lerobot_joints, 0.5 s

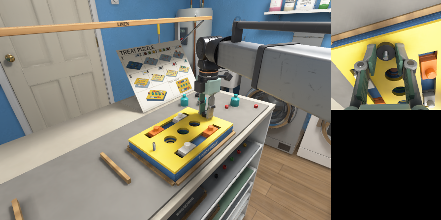R joints 30 90 132 132 0 -90 -106, 674 -367 67, 0 0 -100, -97 24 0, 29. Torso joints 668. Camera 355 143 387, 64 -61 -46, -71 -71 -4
{"j1.pos": 30.5, "j2.pos": 89.7, "j3.pos": 132.1, "j4.pos": 131.5, "j5.pos": 0.1, "j6.pos": -89.7, "j7.pos": -106.4, "grip.pos": 30, "t1.pos": 667.9}

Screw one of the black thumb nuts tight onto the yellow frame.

{"j1.pos": 30.5, "j2.pos": 89.6, "j3.pos": 132.0, "j4.pos": 131.3, "j5.pos": 0.0, "j6.pos": -89.6, "j7.pos": -40.6, "grip.pos": 24, "t1.pos": 667.8}
